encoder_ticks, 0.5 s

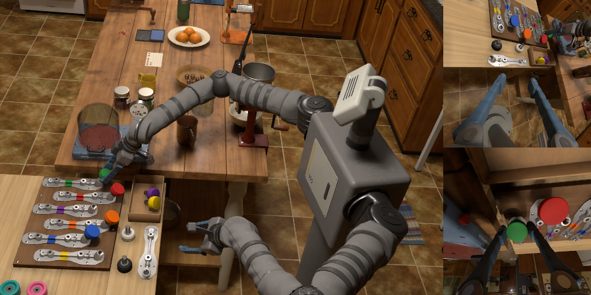R joints 82 52 -97 80 79 -63 65, 710 -409 18, 51 -11 -85, 14 99 -5, 46. L joints 103 42 -116 129 -141 41 78, 484 10 122, 40 -58 -70, -45 -80 40, 53. Camera 712 994 1346, -22 -73 -65, -97 21 9
2977,2638,943,2961,2947,1329,2783,46,3220,2526,731,3515,440,2518,2935,53

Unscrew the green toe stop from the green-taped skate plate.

3019,2628,865,2987,2888,1337,2093,37,3220,2526,731,3515,440,2518,2935,53
